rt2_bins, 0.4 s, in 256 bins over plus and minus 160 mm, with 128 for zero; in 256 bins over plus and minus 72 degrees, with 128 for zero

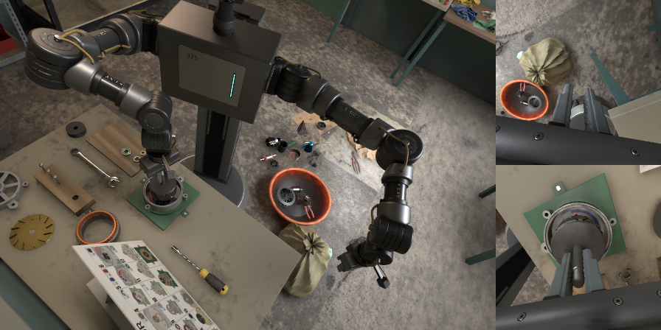R 422 -43 146, 1 0 -100, 86 -50 0, 15. L 480 620 74, 0 -1 -100, 51 -86 1, 17. Base. Camera 858 215 973, -58 -1 -81, -27 95 18

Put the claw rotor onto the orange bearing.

0 128 128 119 128 128 128 255 128 128 128 128 128 128 217 128 128 128
